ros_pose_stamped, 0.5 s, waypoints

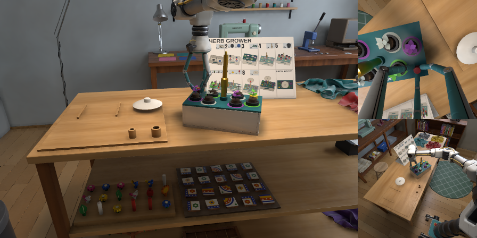R 633 -481 110, 0 0 -100, 91 41 0, 16, tips 0 -15 198, 12 7 198, -13 8 199. Base. Camera -301 -303 408, 91 -9 -41, -11 -99 -2
pose: {position: {x: 0.6332, y: -0.4807, z: 0.1101}, orientation: {x: 0.545, y: 0.838, z: 0.001, w: 0.001}}
gripper: {position: 0.0163}
thumb: {thumb_x: 0.0000, thumb_y: -0.0146, thumb_z: 0.1985}
index: {index_x: 0.0118, index_y: 0.0072, index_z: 0.1983}
middle: {middle_x: -0.0131, middle_y: 0.0075, middle_z: 0.1986}
base: {forward: 0.0000, left: 0.0000, turn_left: 0.000}

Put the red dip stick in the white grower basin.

pose: {position: {x: 0.6332, y: -0.4807, z: 0.1021}, orientation: {x: 0.545, y: 0.838, z: 0.001, w: 0.002}}
gripper: {position: 0.0013}
thumb: {thumb_x: 0.0000, thumb_y: -0.0106, thumb_z: 0.1975}
index: {index_x: 0.0058, index_y: 0.0042, index_z: 0.1963}
middle: {middle_x: -0.0061, middle_y: 0.0035, middle_z: 0.1966}
base: {forward: 0.0000, left: 0.0001, turn_left: 0.000}
